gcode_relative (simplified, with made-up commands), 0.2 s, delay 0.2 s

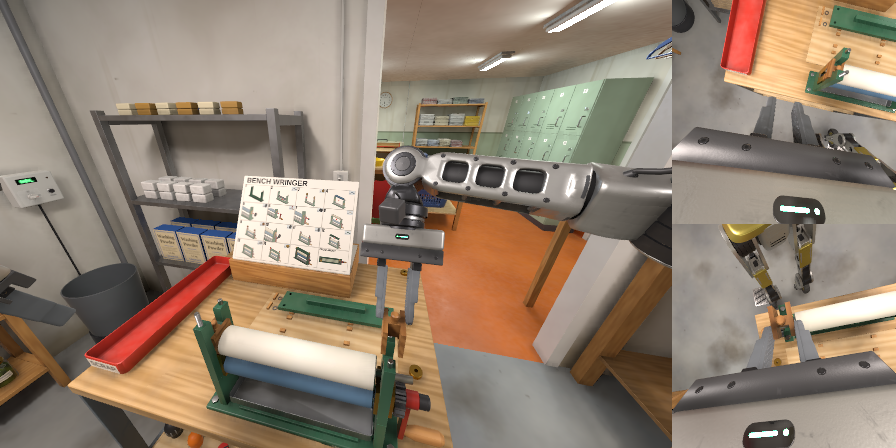R 374 -92 286, -49 12 -87, 24 97 0, 29. L 340 341 329, 48 0 -88, -21 -97 -12, 23. Base. Head -1 25. Camera 132 -2 536, 91 -2 -42, -2 -100 0

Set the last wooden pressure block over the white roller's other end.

T1 G91 G1 X0.0 Y0.0 Z-2.6 A0.0 B0.0 C0.0 S0.0
